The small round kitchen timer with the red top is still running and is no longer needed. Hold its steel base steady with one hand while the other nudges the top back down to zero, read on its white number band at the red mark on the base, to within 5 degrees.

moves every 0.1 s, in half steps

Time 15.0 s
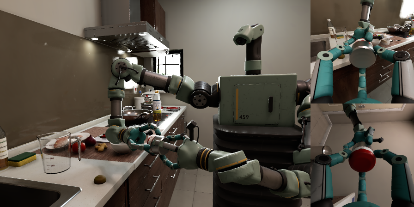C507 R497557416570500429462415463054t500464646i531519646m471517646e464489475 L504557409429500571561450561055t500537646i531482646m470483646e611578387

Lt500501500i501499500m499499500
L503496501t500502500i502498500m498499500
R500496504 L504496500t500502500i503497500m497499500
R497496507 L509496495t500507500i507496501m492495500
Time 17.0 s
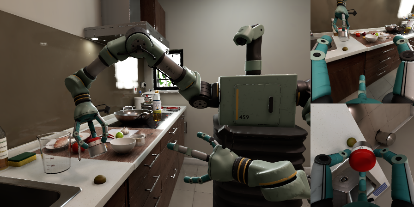C507 R441557420528592472518467407054t500464646i532518646m472517646e486469428 L522557391430500571561449561142t500582646i571459646m429459647e625578378

R437556484545502548500
R454564486539502542500e538576396
R475564489530500531500t499525491i468482484m527483487e530568421
R489558497517500517500
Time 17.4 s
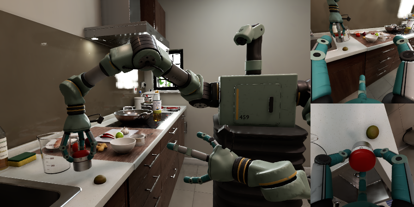C507 R431567418505600495522494403054t500464646i532518646m472517646e493481410 L522557391430500571561449561142t500582646i571459646m429459647e625577378

R497548502
R500538504
R502528503
R504520502
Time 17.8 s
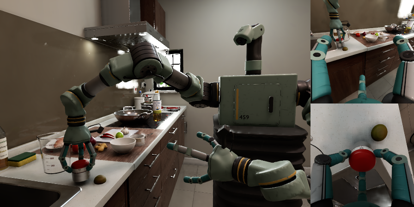C507 R429577418500600500522500403055t500464646i531519646m471517646e492487407 L522557391430500571561449561142t500582646i571459646m429459647e625578378

R504512502
R504508502
hold
hold
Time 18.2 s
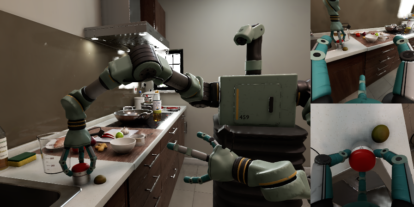C507 R429580418500600500522500403055t500464646i531519646m471517646e492488407 L522557391430500571561449560142t500582646i571459646m429459647e625578378

R503496501
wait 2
Rt500513497i483490494m515491495
Rt500501500i499500500m501500500
Rt500499500i501501500m499501500
R501494502t500498500i502501500m498501500
R501488502t500497500i503501500m497502500
R501476502t500492500i506503500m491505500
